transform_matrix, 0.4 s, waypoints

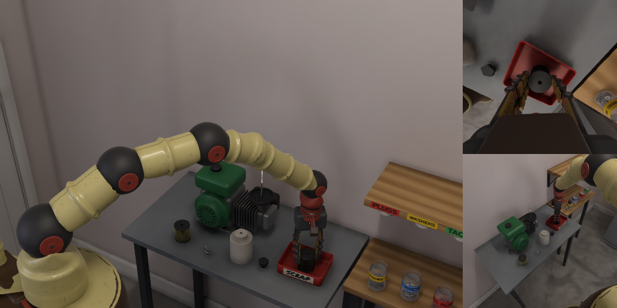R 760 -226 63, 0 0 -100, 76 -65 0, 50. Camera -454 -1113 1483, 58 58 -57, 70 -71 -1
matrix: 0.653 0.758 -0.003 0.760 0.758 -0.653 0.003 -0.226 0.000 -0.004 -1.000 0.063; gripper: 0.050

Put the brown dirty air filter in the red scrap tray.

matrix: 0.652 0.758 -0.001 0.760 0.758 -0.652 0.004 -0.226 0.002 -0.004 -1.000 0.060; gripper: 0.071
